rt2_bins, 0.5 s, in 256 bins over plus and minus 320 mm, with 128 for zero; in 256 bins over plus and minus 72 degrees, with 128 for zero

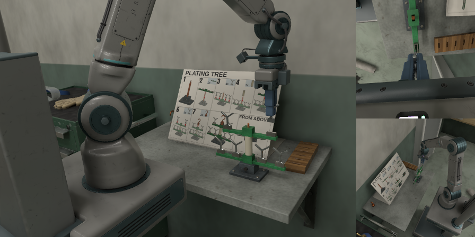R 420 -242 212, -1 0 -100, 100 0 -1, 4. Base. Camera -352 -545 477, 73 60 -32, 61 -79 -8

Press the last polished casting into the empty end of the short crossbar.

0 128 127 116 128 128 128 255 128 128 128
